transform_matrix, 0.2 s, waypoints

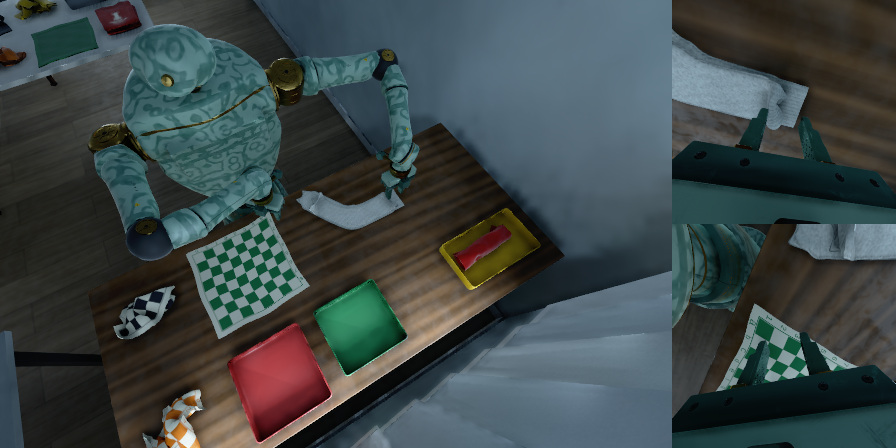R 309 31 98, -1 0 -100, 71 70 0, 44. L 429 460 55, 9 -2 -100, -1 100 -2, 44. Base. Camera 814 -3 1005, -37 21 -91, 50 87 0
right matrix: -0.703 0.711 -0.010 0.309 0.711 0.703 0.005 0.031 0.010 -0.004 -1.000 0.098; gripper: 0.044
left matrix: -0.996 -0.010 0.090 0.429 -0.012 1.000 -0.017 0.460 -0.090 -0.018 -0.996 0.055; gripper: 0.044
base: 0.000 0.000 0.000

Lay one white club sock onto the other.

right gripper: 0.043
left matrix: -1.000 -0.004 0.023 0.430 -0.005 1.000 -0.026 0.459 -0.023 -0.026 -0.999 0.042; gripper: 0.054
